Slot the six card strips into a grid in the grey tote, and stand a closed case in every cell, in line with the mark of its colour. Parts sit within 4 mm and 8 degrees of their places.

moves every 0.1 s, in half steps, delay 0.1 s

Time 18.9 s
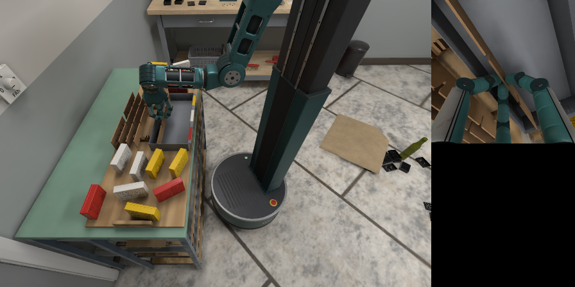C551 R442649410506600500548497413012t500485652i512507652m489507651e512591402

R500488500t500499500i502501500m498501500
R498476500t500501500
R494468501
R482464501
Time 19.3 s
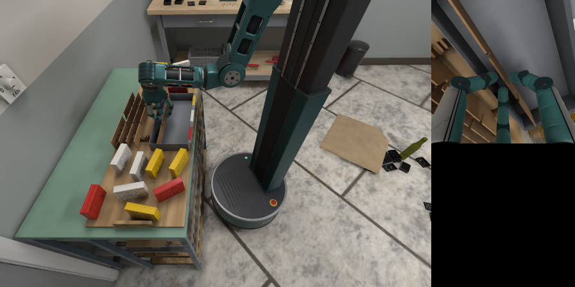C551 R442646410506600500548497413022t500481652i517510652m483510652e512591402

R455470500499500504500
R429482501501500506500
R422494501501500506500
R429498501501500506500
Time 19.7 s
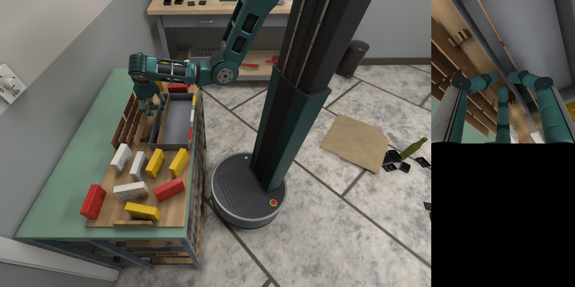C551 R433640410504600500548498413022t500481652i517510652m484510652e505588402

R447500500499500506500
R467502500
R485502501
hold
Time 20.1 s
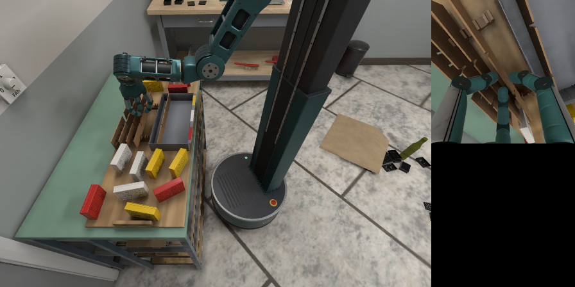C551 R421641410501600500549499413022t500481652i517510652m483510652e495583401

hold
hold
R498520498t500503500i498499500m501499500
R498536498t500505500i496498500m503498500
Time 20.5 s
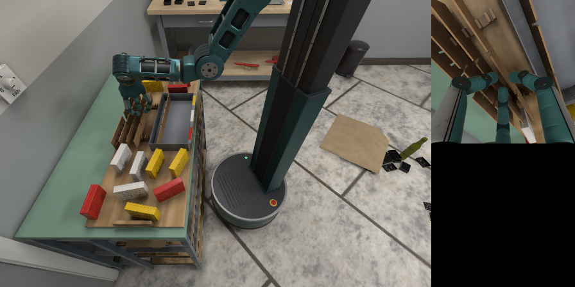C551 R421641410500600500549500413022t500481652i517510652m483510652e495583401

R500528500t500505500
R500508500502500502500t500505500i496498500m503498500
Rt500505500i496498500m503498500
Ri496498500m503498500
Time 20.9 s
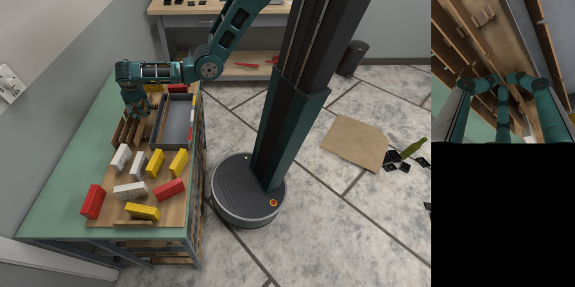C551 R420646410500600501549500413012t500488652i513507652m487508652e494583401

R500500500t500502500i496498500m504498500
R500498500i499499500m501500500
R500490500t500506497i493496496m506497497
R502478500t500511494i487492491m511493492
